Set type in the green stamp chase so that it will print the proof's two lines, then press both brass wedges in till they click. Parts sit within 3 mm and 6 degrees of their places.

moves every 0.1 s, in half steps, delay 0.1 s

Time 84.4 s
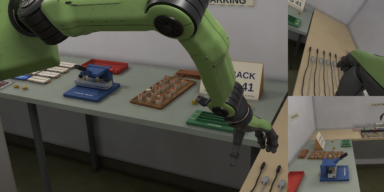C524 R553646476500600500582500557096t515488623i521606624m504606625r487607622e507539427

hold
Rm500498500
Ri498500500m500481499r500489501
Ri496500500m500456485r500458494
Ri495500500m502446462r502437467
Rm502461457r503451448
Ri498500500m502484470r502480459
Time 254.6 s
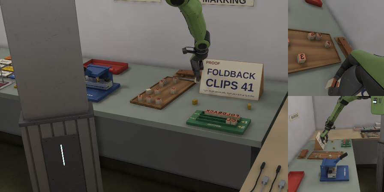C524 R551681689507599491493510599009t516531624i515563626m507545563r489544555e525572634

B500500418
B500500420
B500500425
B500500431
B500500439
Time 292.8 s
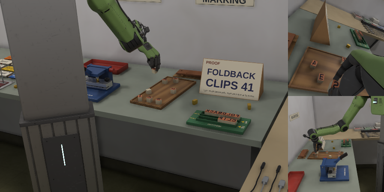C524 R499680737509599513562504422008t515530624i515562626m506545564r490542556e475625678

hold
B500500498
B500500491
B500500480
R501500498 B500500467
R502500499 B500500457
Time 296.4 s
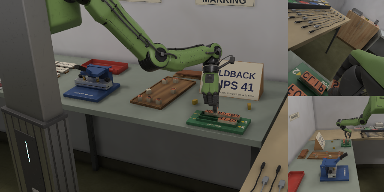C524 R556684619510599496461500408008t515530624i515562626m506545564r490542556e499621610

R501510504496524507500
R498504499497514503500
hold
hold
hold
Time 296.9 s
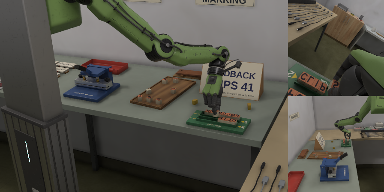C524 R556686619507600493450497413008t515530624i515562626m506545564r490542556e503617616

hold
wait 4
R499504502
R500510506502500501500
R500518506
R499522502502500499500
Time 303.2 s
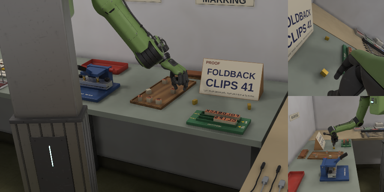C524 R522684687508600497581491443017t515524624i515569625m507543574r490540566e492625631

B500500582
B500500579
B500500574
B500500568
B500500562
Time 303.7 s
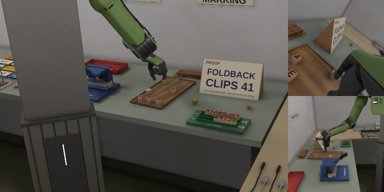C524 R498684718509600499594491467017t515524624i515569625m507543574r490540566e486625655

B500500555
R501500498 B500500547
B500500539
B500500530
B500500521
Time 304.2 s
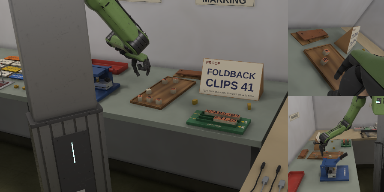C524 R481684732509600501598491483017t515524624i515569625m507543574r490540566e479625668

R500500500500502500500 B500500512
R502500499
hold
hold
hold
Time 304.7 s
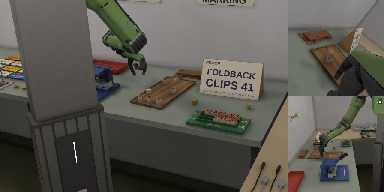C524 R479684734509600501598491484017t515524624i515569625m507543574r490540566e478625670

hold
R504502486498490499500
R510504470496480499500
R517504451494468498500
R520504439492458500500
R523504432489452501500
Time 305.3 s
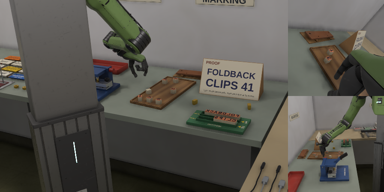C524 R482685726510600499600490501017t515524624i515569625m507543574r490540566e486620661

R521506431487452501500
R517508436487454503500
R513510443488458505500
R511512458490464506500
R508514469493474504500
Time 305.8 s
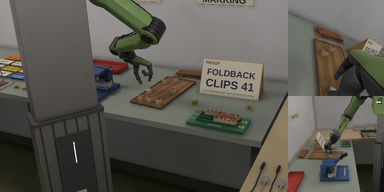C524 R487687710509599493591495542017t515524624i515569625m507543574r490540566e500606649

R504510485495486503500
hold
hold
hold
hold
R508510500503504503500
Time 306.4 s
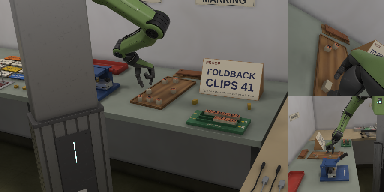C524 R488688707508599490587498550017t515524624i515569625m507543574r490540566e501604648

R514520504505506503500
R514526504499506502500
R505526505494504498500
R499524504490502497500
R498520501490500497500
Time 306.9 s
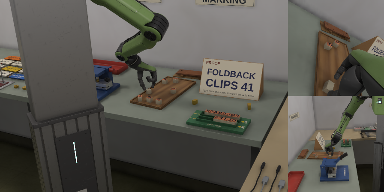C524 R490694708507599489589499546017t515524624i515569625m507543574r490540566e498608648

R498512499492500498500
hold
hold
Rt500505500i500497500
Ri500491501
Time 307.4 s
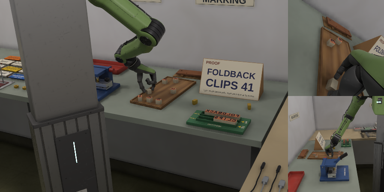C524 R490696708508599485589500546017t515524625i515569625m507543574r490540566e496611648

Rt500505500i500496500
Rt500505500i500495500
Rt500502499i500496499
Rt500505498i501491498m500500499r500500499
Rt501510497i502487496m500500497r500500497
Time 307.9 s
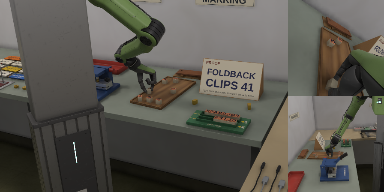C524 R490696708508599485589500546009t515529625i515563626m507543574r490540566e496611648

Rt501512497
Rm500500497r500500497
Rm500500497r500500497
Rm500500497r500500497
Rm500500497r500500497
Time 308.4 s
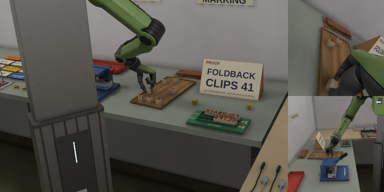C524 R490696708508599485589500546008t515529624i515561625m507544569r490540561e496610648

hold
R500496500m500500497r500501497
R500484500502500499500
R500468500505498497500m500500497
R501456504507492498500m500501498r500501499
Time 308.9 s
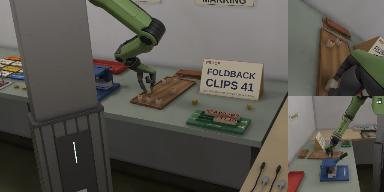C524 R490694708509599486588499547008t515529624i515561625m507544565r490541557e498608648

R503452511507484498500
R505462528502470499500
R508474546501456498500r499501499
R512482557498448499500
R513484559498446499500
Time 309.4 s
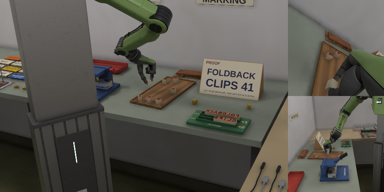C524 R491684715513599492574495567009t515529624i515561625m507545563r490542556e507595656

R509484560498448499500
R507484558499452498500
R506486547499462498500
R505488535499472498500
R503494519498484499500
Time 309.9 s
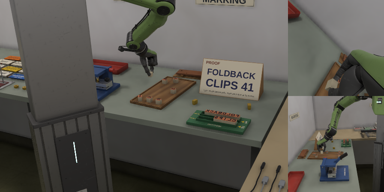C524 R493681729517598496541497591009t515529624i515561625m507545563r489543556e511582668

hold
hold
hold
B500500498
B500500490
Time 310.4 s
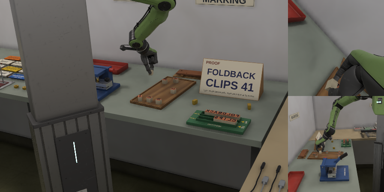C524 R494680730517598497537497593009t515529624i515561625m507545563r489543556e511582668

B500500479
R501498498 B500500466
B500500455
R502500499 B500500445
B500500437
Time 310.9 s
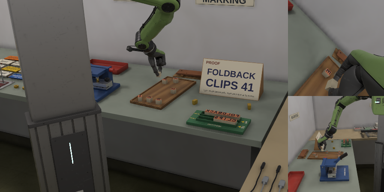C524 R507680718517598494548497587009t515529624i515561625m507545563r489543556e517581654

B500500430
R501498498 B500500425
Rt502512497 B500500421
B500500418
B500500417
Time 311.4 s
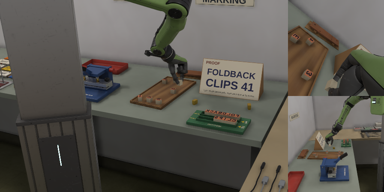C524 R530680685514598490570497571002t516534623i516557624m507545563r489543556e522581622

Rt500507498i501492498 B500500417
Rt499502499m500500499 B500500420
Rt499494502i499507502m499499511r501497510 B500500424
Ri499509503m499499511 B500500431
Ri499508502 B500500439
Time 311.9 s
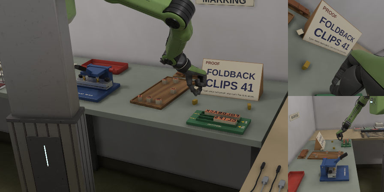C524 R543680646511598486587497549000t516535623i516557625m506543572r490540563e518581588

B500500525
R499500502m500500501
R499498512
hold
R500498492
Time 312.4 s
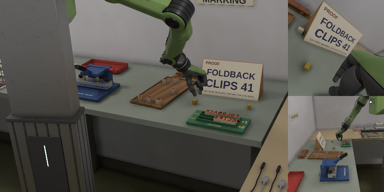C524 R542680655512598486585497553004t516533624i516560625m506544574r490540565e519581594

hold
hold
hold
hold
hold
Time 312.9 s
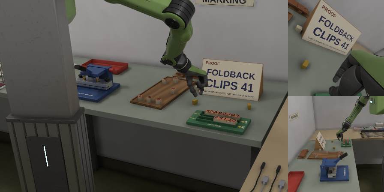C524 R542680653512598487585497553004t516533624i516560625m506544574r490540565e519581593

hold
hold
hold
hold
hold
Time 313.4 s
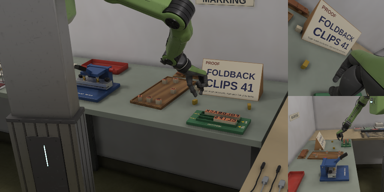C524 R542680653512598487585497553004t516533624i516560625m506544574r490540565e519581593

R514496485491500494500t499494500i499506500
R531490469483500485500
R552482454471500476500i499505500
R565476443463500469500
R571470436459502468500
